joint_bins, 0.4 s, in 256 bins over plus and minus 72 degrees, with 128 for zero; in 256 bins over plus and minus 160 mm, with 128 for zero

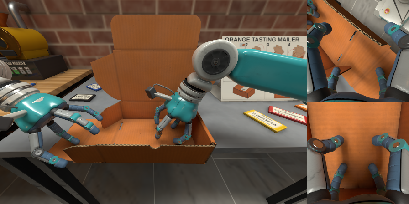R joints 48 30 -58 107 60 -80 120, 379 -40 805, 1 34 -94, 70 -68 -23, 64, tips 0 -39 123, 38 0 123, 0 38 123, -38 0 123. L joints 21 55 -34 122 84 -69 33, 330 173 837, -5 -64 -76, -97 21 -12, 108, tips 0 61 123, 60 0 123, 0 -61 124, -61 0 123. Torso joints 432. Base. Head 0 33. Camera 165 0 1045, 84 0 -54, 0 -100 0

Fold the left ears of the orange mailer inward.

128 128 128 128 128 128 128 135 128 128 128 128 128 128 128 128 128 127 128 129 119 126 133 132 110 140 165 218 128 128 128 128 128 128 128 128 128 128 128 128 128 128 128 128 128 128
